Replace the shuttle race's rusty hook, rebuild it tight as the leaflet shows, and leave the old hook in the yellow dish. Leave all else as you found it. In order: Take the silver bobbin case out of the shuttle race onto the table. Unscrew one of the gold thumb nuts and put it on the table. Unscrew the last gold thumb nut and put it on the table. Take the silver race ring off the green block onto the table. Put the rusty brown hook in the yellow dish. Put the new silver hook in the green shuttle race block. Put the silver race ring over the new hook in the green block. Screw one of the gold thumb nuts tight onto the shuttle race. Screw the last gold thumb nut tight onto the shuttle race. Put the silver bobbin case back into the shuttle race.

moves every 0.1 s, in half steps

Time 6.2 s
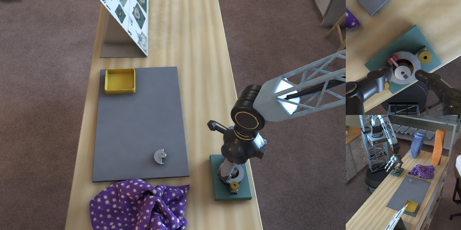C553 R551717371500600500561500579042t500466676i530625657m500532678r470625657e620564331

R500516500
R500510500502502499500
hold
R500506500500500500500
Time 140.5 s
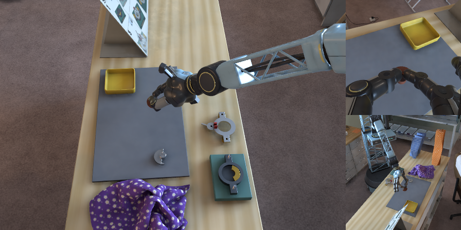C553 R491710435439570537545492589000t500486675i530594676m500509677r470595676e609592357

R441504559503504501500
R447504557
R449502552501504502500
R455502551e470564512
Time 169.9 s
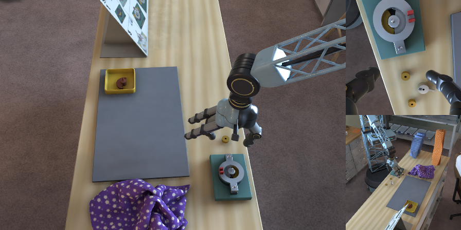C553 R550715396501600500401501515085t500445676i530625657m500553678r470625657e632574356

R501520566500440500500e517544555
R500516553501462502500
R500508528501482502500
R499502507
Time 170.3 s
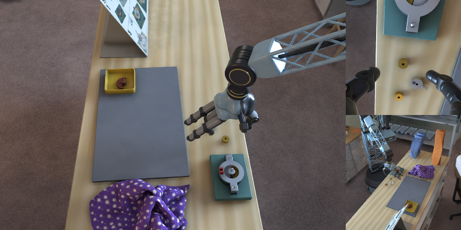C553 R551718406500600500401500489085t500445676i530625657m500553678r470625657e635581365

hold
hold
R500506500t500502500m500497500
R500512500t500506500m500494500
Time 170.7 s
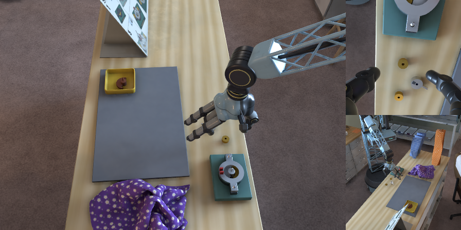C553 R551719406500600501401500490083t500445676i530625657m500552678r470625657e635581365

R502514499t500509500m500491500
R502514499t500511500m500489500
R502514499t500512500m500488500
R499516498t500512500m500488500
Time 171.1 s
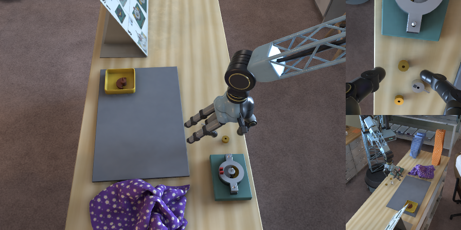C553 R551722406500600501401500490060t500456676i530625657m500540678r470625657e634583365

R499514498t500512500m500488500
R500514500t500504500m500499500
R503516501t500505499i500498502m500493499r500498502
R502516499t500502500i500500499m500499500r500500499
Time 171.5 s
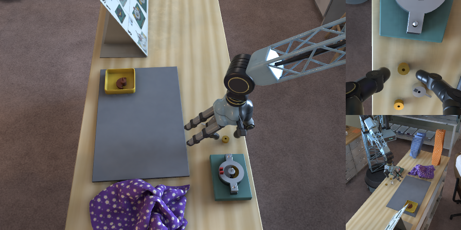C553 R551726405500600501401500490044t500464676i530624657m500532678r470624657e633584366

R500516500t500505500i500500499m500495500r500500499
R500516500t500505499i500499500m500495499r500499500
R501516502t500510497i500496504m500486496r500496503
R500516500t500502500i500501500m500499500r500501500
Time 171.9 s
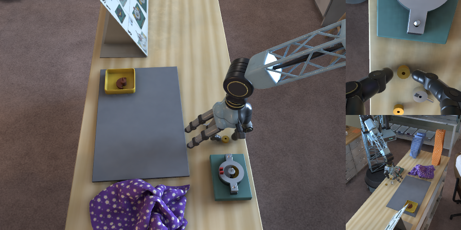C553 R551729406500600501401500490029t500471675i530622659m500523676r470622659e632586367

R500510500t500503500i500500501m500496500r500501500
R500504500t500498501i500502498m500506502r500503498
Rt500497501i500501499m500504501
hold
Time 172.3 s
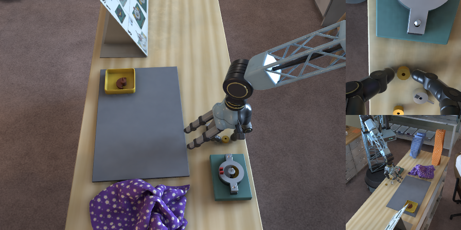C553 R551730405500600501401500490031t500472675i530622660m500526677r470625657e631587367

Rt500496502i500504496m500503501
R500502500t500496502i500504496m500503501
R500500500t500495502m500504501
R502500499
Rm500501500
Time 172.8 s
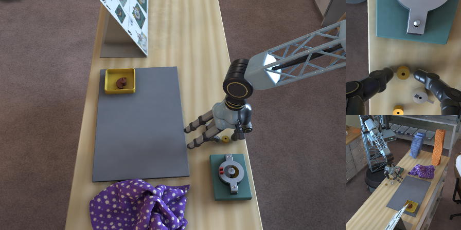C553 R551729405500600501401500490037t500469676i530622659m500529678r470625657e631586367

Rm500499500
hold
Rt500501500i500503497m500498500
Rt500506500m500495500
Rm500495500
Rt500506500i500503497m500495500
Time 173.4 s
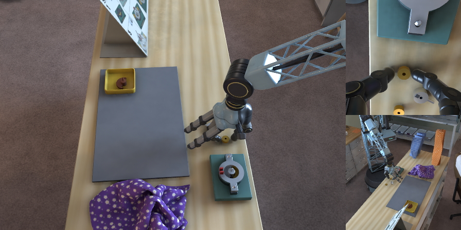C553 R551729405500600501401500490031t500472676i530621660m500526678r470625657e631586367

Rt500506500m500495500
Rt500506500m500495500
Rt500506500m500495500
Rt500506500m500495500
Rt500503499m500497499
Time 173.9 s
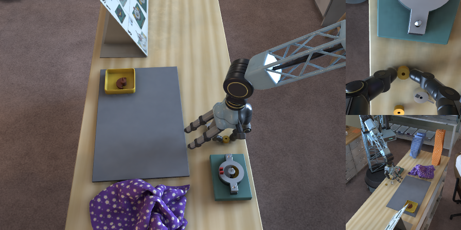C553 R551729405501600501401501490021t500477677i530621661m500521679r470625657e631586367

Rt500506497i500502498m500491496r500496503
Rt500509496i500497502m500486494r500493506
Rt500510496i500494505m500485494r500493506
R498498501i500493505r500492506
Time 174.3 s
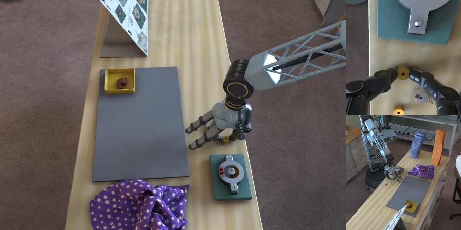C553 R551729405500600501401501490018t500478676i530617664m500519678r470620661e631586367

R500478500t500510497i500495504r500492506
R501454497500496500500i500496503r500492506
R500436484500474500500i500494504r500492505
R501434469500448500500i500497502r500492505
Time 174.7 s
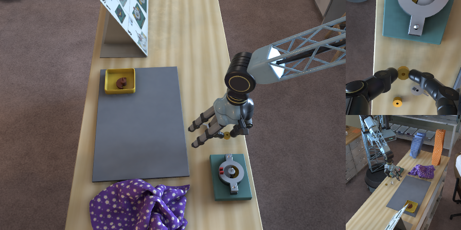C553 R551721404500600501402500482018t500478676i530610669m500519678r470610668e634582365

R501448453500424500500r500492505e537476497
R501464444500406500500i500499501r500492505e538486506
R501478440499398498500e531494510
R501484437499396498500e527500512
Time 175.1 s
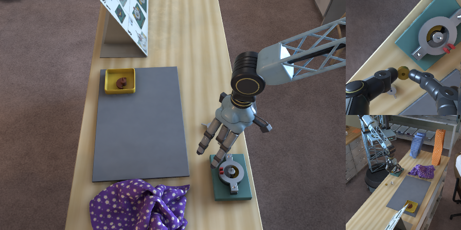C553 R551712393500600501434501425018t500478676i530607671m500519678r470601674e642578365

R501488437500396500500i500501500
R501488440500396500500
R501488440499396498500
R502490439497396499500e522514522
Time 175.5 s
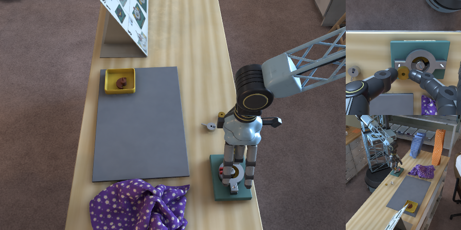C553 R551709379500600502508502400018t500478676i530607671m500519678r470600675e647578367

R502490439497398499500e523518524
R501488440500398500500e518520524
R500492438500396500500
R500498438499398498500
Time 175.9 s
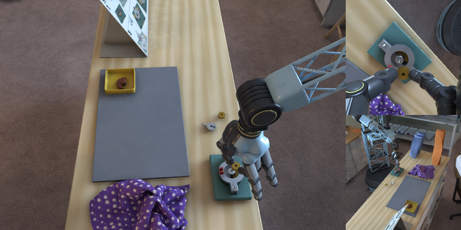C553 R551707368500600502570501428018t500478676i530607671m500519678r470600675e651582372

R502512451499416498500
R500532468498446501500
R501534486498474501500
R502518495
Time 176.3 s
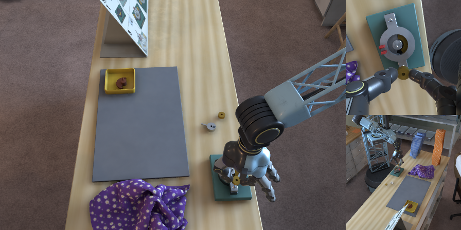C553 R551712358500600501597500476018t500478676i530607671m500519678r470599675e650587376

hold
R500498500500500500500
R500500500
hold
